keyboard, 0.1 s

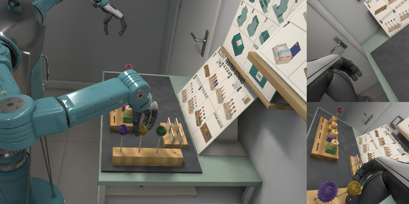R 42 567 770, 0 100 0, 55 0 84, 36, tips 16 21 124, 24 72 125, 6 73 126. L -123 502 1429, -1 100 0, -96 -1 -29, 50, tips 15 -14 124, 24 -79 125, 6 -79 125. Base. Camera 715, 7 52 85, 99 -13 0

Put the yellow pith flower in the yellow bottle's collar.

R> x5 thumb 0 2 1 index -1 -1 1 middle -1 -1 0 L> x1
